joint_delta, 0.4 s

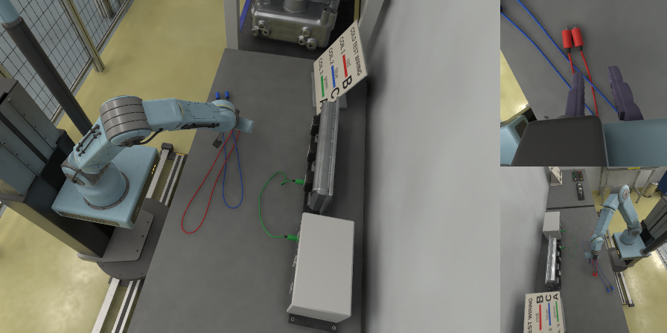R joints 12 35 49 114 -5 23 -60, 494 287 98, 11 54 -83, 98 -19 0, 28. Torso joints 463. Base. Camera 684 -445 1061, -10 50 -86, 98 19 0

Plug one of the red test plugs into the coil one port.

R418545459498490441527500 B500500500
